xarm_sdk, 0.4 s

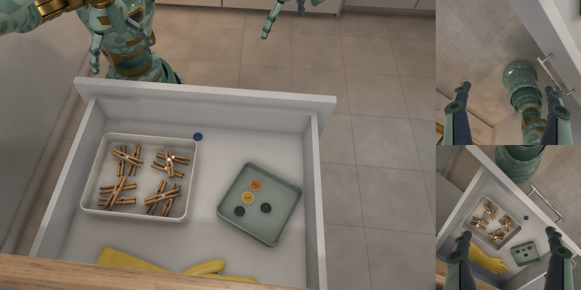R 337 -120 231, 0 0 -100, 0 100 0, 83, tips 0 -50 96, 0 49 97. L 409 181 181, 0 0 -100, 0 -100 0, 83, tips 0 50 96, 0 -49 97. Camera 730 -233 591, -40 30 -87, 63 78 -1
right.set_servo_cartesian([337.0, -119.6, 231.1, -180.0, -0.1, 180.0])
right.set_gripper_position(850)
right.move_thumb(0.0, -49.5, 96.4)
right.move_index(0.0, 49.0, 96.9)
left.set_servo_cartesian([409.3, 181.2, 181.5, 180.0, 0.1, 0.0])
left.set_gripper_position(850)
left.move_thumb(0.0, 49.7, 96.4)
left.move_index(0.0, -49.3, 96.7)

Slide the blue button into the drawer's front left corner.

right.set_servo_cartesian([337.2, -119.3, 230.3, -179.9, -0.1, 180.0])
left.set_servo_cartesian([408.8, 180.9, 171.9, 180.0, 0.1, 0.0])
